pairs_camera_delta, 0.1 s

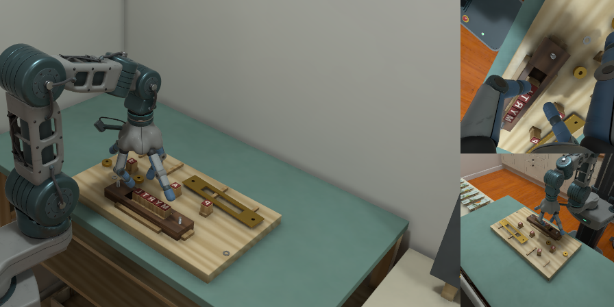R -221 58 1453, -8 85 53, 75 -30 59, 36, tips 0 -27 158, 124 0 138, 0 28 158, -124 0 138. Camera 956, 10 -84 -53

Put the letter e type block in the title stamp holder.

position x=+8 y=-37 z=+15 rotation rx=-1.9 ry=+20.4 rz=+13.3 grip=+1 thumb thumb_x=+0 thumb_y=+0 thumb_z=+0 index index_x=+0 index_y=+0 index_z=+0 middle middle_x=+0 middle_y=+1 middle_z=+0 ring ring_x=+0 ring_y=+0 ring_z=+0
